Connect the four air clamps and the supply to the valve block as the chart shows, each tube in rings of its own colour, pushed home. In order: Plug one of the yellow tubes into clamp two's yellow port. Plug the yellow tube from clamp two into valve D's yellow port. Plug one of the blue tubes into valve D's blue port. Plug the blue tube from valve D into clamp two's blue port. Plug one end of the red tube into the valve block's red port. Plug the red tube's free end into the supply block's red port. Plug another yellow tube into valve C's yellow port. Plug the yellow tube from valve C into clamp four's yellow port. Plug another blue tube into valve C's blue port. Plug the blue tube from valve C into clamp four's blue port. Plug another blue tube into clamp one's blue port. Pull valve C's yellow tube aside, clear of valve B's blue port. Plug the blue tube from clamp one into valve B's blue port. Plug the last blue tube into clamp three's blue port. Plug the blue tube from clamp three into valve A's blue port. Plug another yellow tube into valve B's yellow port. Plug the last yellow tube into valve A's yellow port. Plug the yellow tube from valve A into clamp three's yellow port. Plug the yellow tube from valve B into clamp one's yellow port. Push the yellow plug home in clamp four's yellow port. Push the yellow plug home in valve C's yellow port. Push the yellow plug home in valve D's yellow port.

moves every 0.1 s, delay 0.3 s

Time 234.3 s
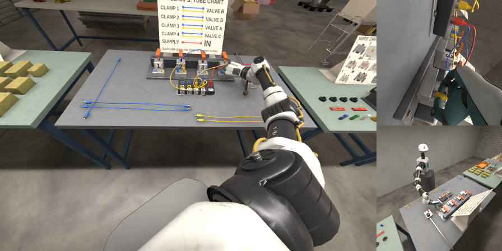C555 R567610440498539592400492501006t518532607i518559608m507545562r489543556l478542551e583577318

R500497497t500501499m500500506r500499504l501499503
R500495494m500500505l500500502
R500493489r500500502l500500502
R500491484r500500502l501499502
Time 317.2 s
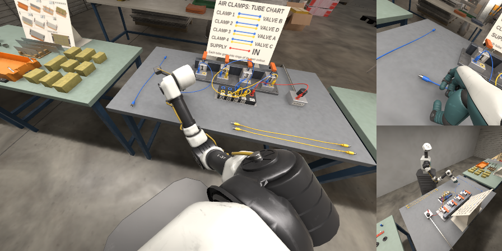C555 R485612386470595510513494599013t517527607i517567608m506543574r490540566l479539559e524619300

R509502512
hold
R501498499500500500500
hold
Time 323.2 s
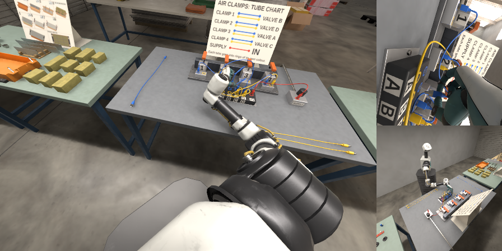C555 R569605404588539528469500595002t518534606i521557608m507545563r490543556l478542550e576604303

hold
R500498499503500502500
R501499499506500505500
R502501499507500506500
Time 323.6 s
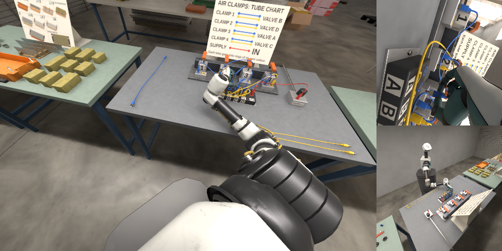C555 R569605404588539528469500595002t518534606i520557608m507545563r489543556l478542550e576604303

R501502499506500505500
R500503499504500503500
R500505499
R499507499
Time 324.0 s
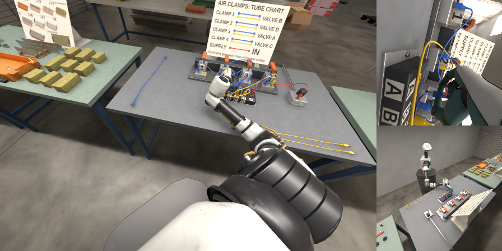C555 R569606404585543531470491595002t518534606i520557608m507545563r489543556l478542550e579603302

R499507499
R499507498
R499509498t503511494i501490494l500500501
R499510499t503513493i501488493
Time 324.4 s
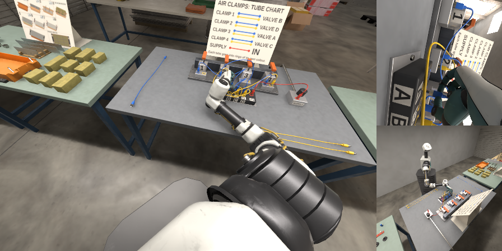C555 R569609404584543532470488595002t518534606i520557608m507545563r489543556l478542550e580604301

R500511499t504514492i501486492
Rt504516491i501484490
R501507499t505518490i502483489
Rt505519489i503482488
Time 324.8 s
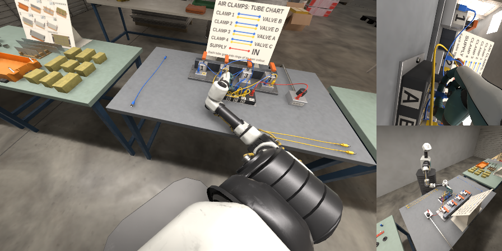C555 R569611405584543533470487594002t517534606i521557608m507545563r489543556l478542551e578606300

hold
Ri504483489
hold
hold
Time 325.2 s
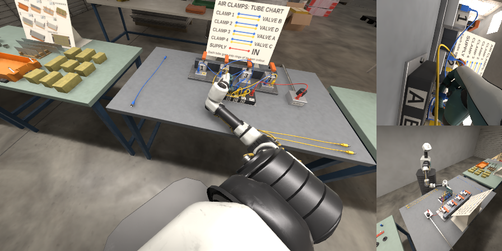C555 R569612404584543533470488594001t517535606i519557608m507545563r489543556l478542551e578606300

R499504500
R499505501
R499507501
hold
R499507500
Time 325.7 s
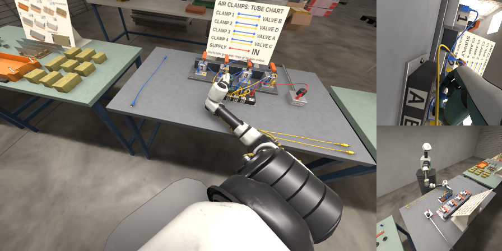C555 R569613404584543533470488594001t516535606i519557608m507545563r489543556l478542551e578606300

hold
hold
R500503500
R500500500t507519489i504483488
R499498500
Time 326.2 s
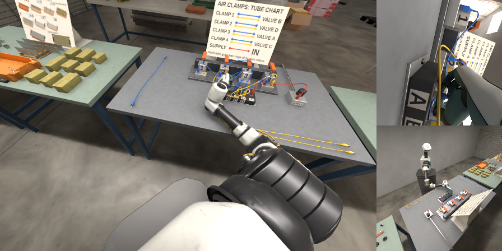C555 R569613405584543533470487594001t515535606i518557608m507545563r489543556l478542551e577607300

R499497500
hold
hold
R499498500t505515492i503487492
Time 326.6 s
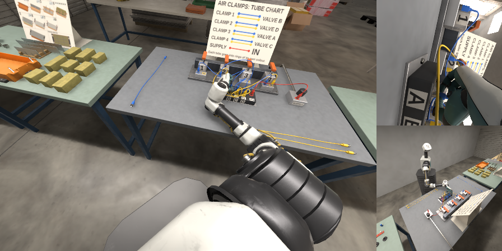C555 R569613404584543532470488595001t517534606i519557608m507545563r489543556l478542551e578606300

Rt502505498i501495498
Rt500499500i500501500
Rt500496501i500503500
Rt500495501i499505500
Rt500492501i499510500m500499505r500498503l501498504
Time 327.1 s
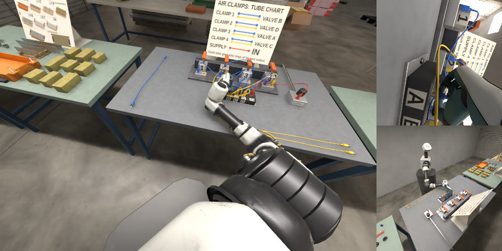C555 R569612404584543532470488595002t517534606i519556608m507545563r489543556l478542551e578606300

Rt500493501i499508500m500499506r500499503l500499503
Rt500498499i499504500m500500506r500499505l501498506
R499497498t501502499m500500506r500499503l500500503
R496496497t500503499m500500505r501497504l500500503
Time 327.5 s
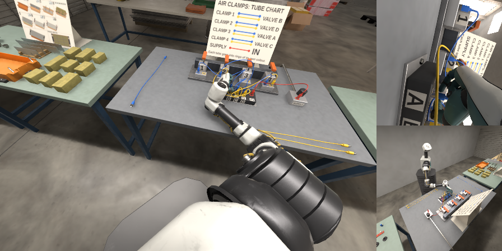C555 R569613404584543532470488595010t517528607i518562608m507544564r489543556l478541552e578606300

R492494496m500499504r500499505l501500502
R488492495l501500502
R485488494r500500502
R483482495499500502500r500500501l500499501
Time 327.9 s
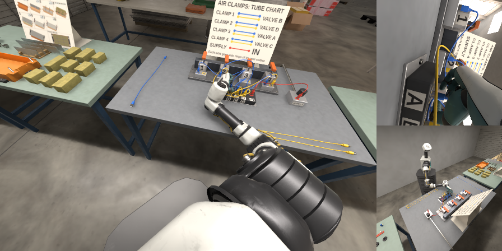C555 R568612404584543532470488595014t517527607i517567608m507544572r490541562l478540557e577606300

R482475498498500504500
R476470502495498510500
R468467506492495515500
R460464509490491519500
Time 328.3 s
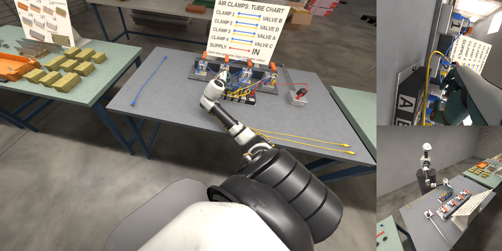C555 R563608402584544532470488595012t517528607i517567608m507543574r490540566l478540559e573609301

R456464509488489521500
R457466507486487520500
R460470505486486518500
R465478503487487516500
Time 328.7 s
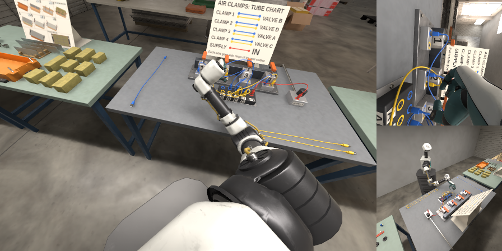C555 R550596405571563532465492593012t517528607i517567608m507543574r490540566l478539559e562606311

R471487501487489513500
R476494500488491510500
R480498499491493508500
R488499499495496505500
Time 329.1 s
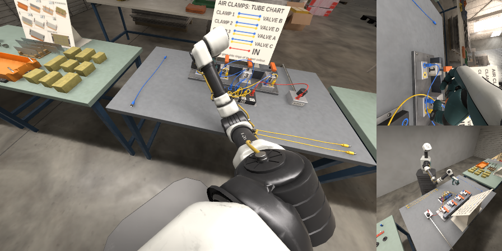C555 R532586407546584528449499586012t517528607i517567608m507543574r490540566l478539559e551597323

hold
hold
hold
B500500505
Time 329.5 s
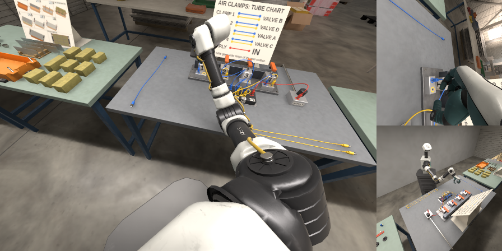C555 R524585407534592520441504580012t517528607i517567608m507543574r490540566l478539559e546593327

B501499519
B502498537
R499499499 B502497552
B502497559
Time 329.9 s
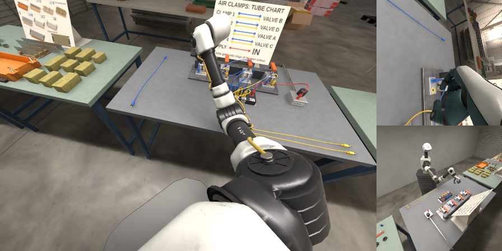C555 R524585407533592520440504580012t517528607i517567608m507543574r490540566l478539559e546593327

B503497558
B503498550
B501499534
hold
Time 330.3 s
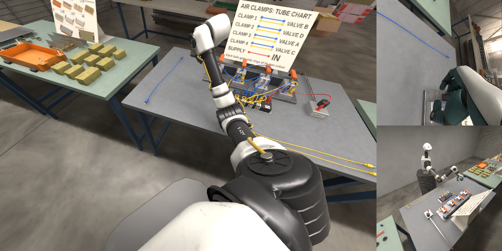C555 R524585407533592520440504580012t517528607i517567608m507543574r490540566l478539559e546593326

hold
hold
hold
hold
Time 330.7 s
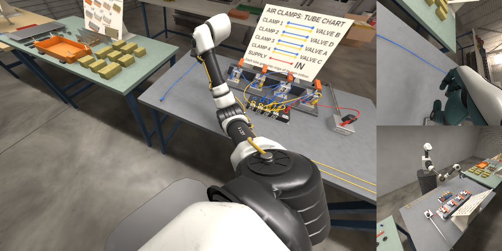C555 R524585407534592520441504580012t517528607i517567608m507543574r490540566l478539559e546593326

hold
hold
R499499498
R492503499496497503500
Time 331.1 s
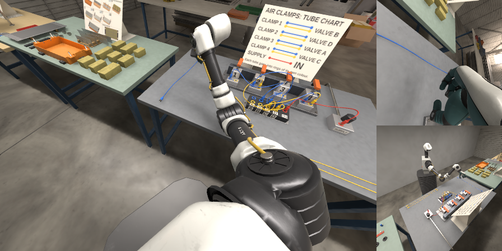C555 R524585407534592520440504580012t517528607i517567608m507543574r490540566l478539559e546593327

R482509499491494506500
R473514499487491509500
R466519498485490511500
R460522495483488513500
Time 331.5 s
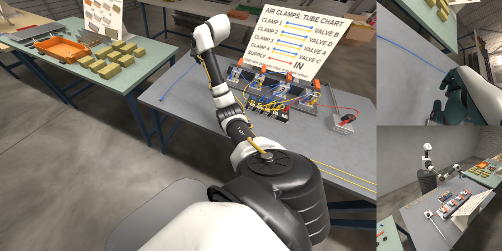C555 R521587407530594517438505578012t517528607i517567608m507543574r490540566l478539559e545593327

R457524492481487514500
R455526489481486516500
R455526487481487516500
R458524486482488516500
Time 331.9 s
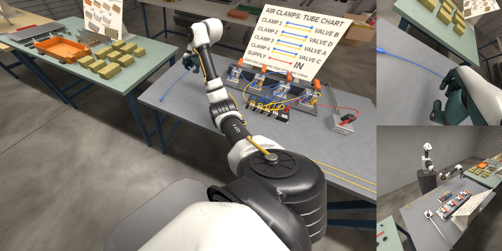C555 R506596406514599498425511565012t517528607i517567608m507543574r490540566l478539559e538590329

R460521484484489515500
R466519484486491513500
R471516485488492512500
R477512487490494510500
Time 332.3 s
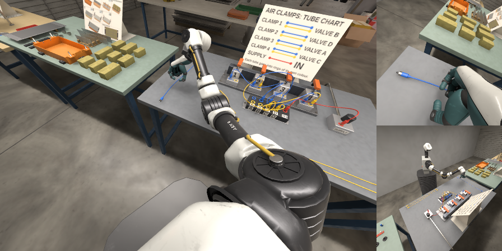C555 R487607400495596472412509547012t517528607i517567608m507543574r490540566l478539559e530586331

R482510489493496508500
R489505492496498505500
hold
hold
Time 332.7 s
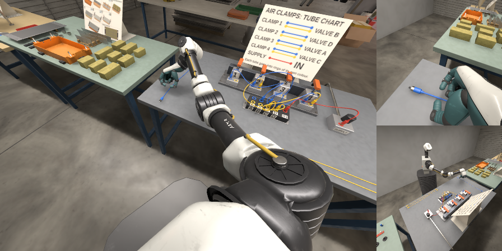C555 R475614394485588455407502536012t517528607i517567608m507543574r490540566l478539559e524583331

hold
R497501490
R492505481
R490510474
R490512474
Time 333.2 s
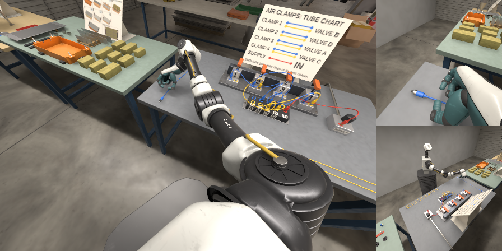C555 R473615393482586453406500535012t517528607i517567608m507543574r490540566l478539559e523583332

R493515481
R495516489t501505500i501495500
R498514495
R499510497i501495500
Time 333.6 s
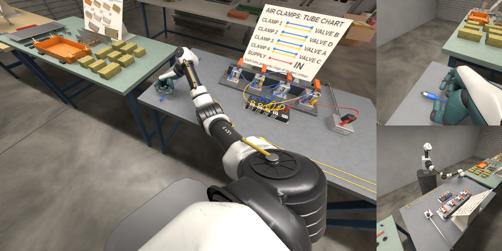C555 R470619384482587453406500535012t517528607i517567608m507543574r490540566l478539559e526594326

R500504498i500495500
R500501498i500495500
Rt499501500i500495500
Rt499499500i500499500
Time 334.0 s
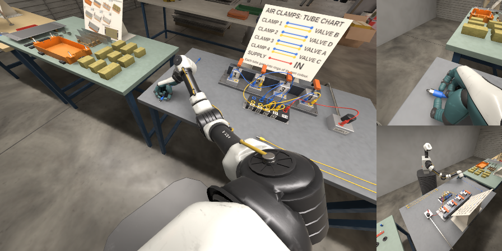C555 R469625382482586453406500535005t518532606i518562608m507543574r490540566l478539559e526598323

Rt500507496i501492496m500500499r500500499l501500499
Rt501515492i503486491m500500497r500500497l501501497
Rt502520489i504482488
Ri504483489m500500497r500500497
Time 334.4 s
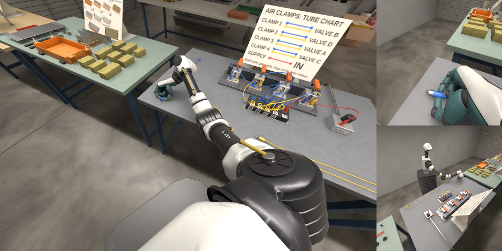C555 R469625382482587453406500535003t518532606i518558608m507543574r490540566l478539559e526598324

R500499498m500500497r500500497l501500498
R501491500m500500497l500500498
R501481503501500500500m500500497r500500497l500500498
R503469510504501501500t502517490i504484490m500500497r500501497l500500498
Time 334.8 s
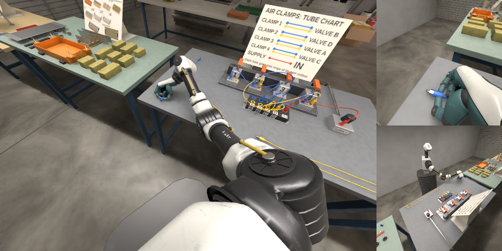C555 R469626382482586453406500535000t518534605i519557607m507543571r490540563l479540556e526598323

R505462516507503501500t501512493i503487493m500500497l500501498
R509456525511505502500t501508496i502491496m500500497r500501497l500501498
R512452533514506503500l500501498
R515450538517507503500m500501498r500501498
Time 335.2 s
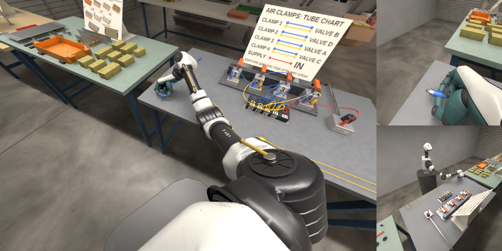C555 R469619384482587455406499535000t518535606i519557607m507543567r490540559l479540554e526596325

R517449540518508503500t500508496l500501499
R518448540518508503500t500509495i501490494m500502499r500502499
R519448539519508504500t501508496i501491495
R518448537519508504500t501510495i501489494
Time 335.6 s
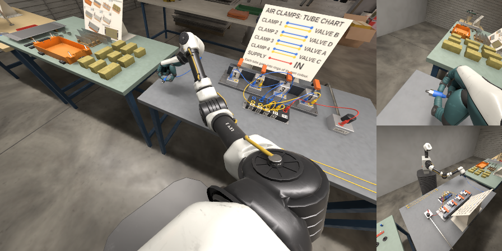C555 R474601398475593473410488542001t518534606i519557608m507543564r490541557l478541551e528587330

R518447536520509504500t501512494i502488493
R517446534520509504500t501514492i503486491
R517445534520509504500t502516491i504485490
R518444532520509504500t502518489i502483488
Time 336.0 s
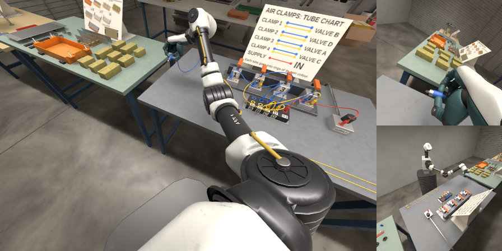C555 R481580416469595502416472547002t518534606i518557608m507545563r490543556l478542551e530576335

R519445530521510504500t502519489i503482488
R522445528521511504500
R524445527520511504500
R525449523519510504500
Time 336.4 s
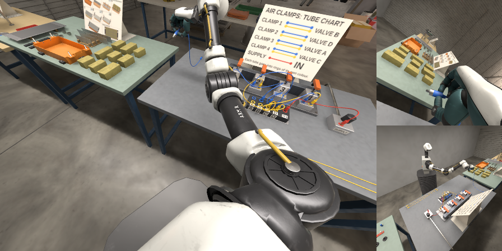C555 R488558432465588532424454546002t518535606i519557607m507545563r490543556l478542551e530565338

R525453519517510503500
R521461513514509502500
R516465509512508502500
R512472506510506501500
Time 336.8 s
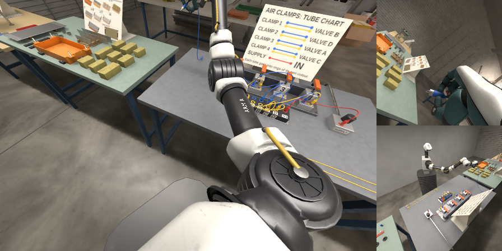C555 R498535445467573560434437541002t518535606i519557608m507545563r490543556l478542551e531555339

R511474504509505501500t502515492i503486491
R511472504510505501500t501510495i501490494m500500499r499501499l500500499
R511468503511506501500t501508496i502492496
R507459501514507502500
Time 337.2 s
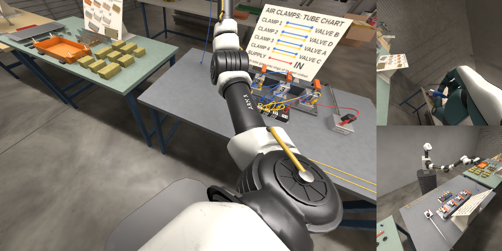C555 R506521451473561575440429536002t518535606i519557608m507545563r490543556l478542551e531549339

R500453499516507502500l501500500
R484448492516504501500
R468450485515501500500
R455456477513497499500
